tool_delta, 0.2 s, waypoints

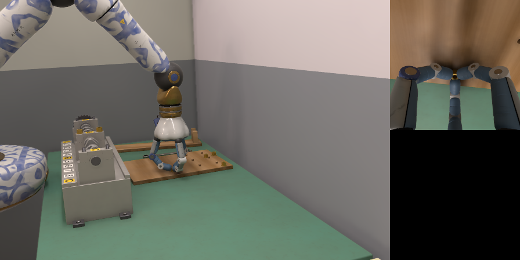R -72 339 1026, -1 100 0, 100 1 -2, 8, tips 0 -13 132, 10 6 132, -10 6 132. Base. Camera 353, -1 22 98, 100 4 0

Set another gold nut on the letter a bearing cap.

R500500500500500500492t500502499i496497497m503498498
